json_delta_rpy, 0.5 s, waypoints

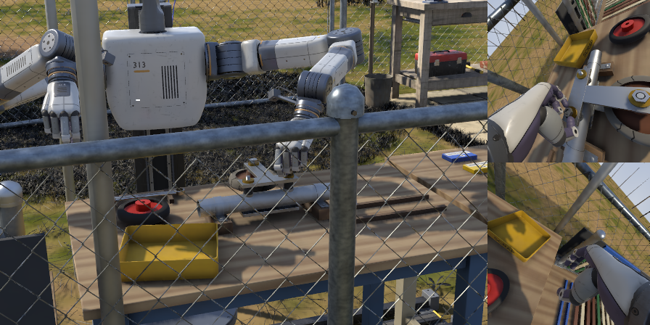R 604 -209 222, 0 0 -100, 100 -1 0, 48, tips 15 15 124, 24 78 125, 6 79 125, -10 40 66, -21 39 60. L 578 276 102, 0 0 -100, -75 66 1, 11, tips 18 -28 106, 18 -65 108, 7 -44 74, -10 -41 65, -22 -40 58. Base. Camera 2090 -86 651, -94 16 -31, 17 98 -2

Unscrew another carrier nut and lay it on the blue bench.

{"right": {"position": {"x": 0.2, "y": 0.1, "z": -0.1}, "grip": 0.51, "thumb": {"thumb_x": 0.1, "thumb_y": -0.3, "thumb_z": 0.0}, "index": {"index_x": 0.0, "index_y": 0.2, "index_z": 0.0}, "middle": {"middle_x": 0.0, "middle_y": 0.1, "middle_z": 0.0}, "ring": {"ring_x": -0.1, "ring_y": 0.1, "ring_z": 0.1}, "little": {"little_x": 0.8, "little_y": 0.0, "little_z": 0.1}}, "left": {"position": {"x": 1.3, "y": -2.5, "z": 0.1}, "rotation": {"roll": 0.0, "pitch": 0.1, "yaw": -58.4}, "grip": 0.11, "thumb": {"thumb_x": -0.2, "thumb_y": -0.4, "thumb_z": 0.8}, "middle": {"middle_x": 0.0, "middle_y": -0.2, "middle_z": -0.4}, "ring": {"ring_x": 0.0, "ring_y": 1.0, "ring_z": 0.3}, "little": {"little_x": 0.9, "little_y": 1.0, "little_z": 1.4}}, "base": {"forward": 0.0, "left": 0.2, "turn_left": 0.0}}
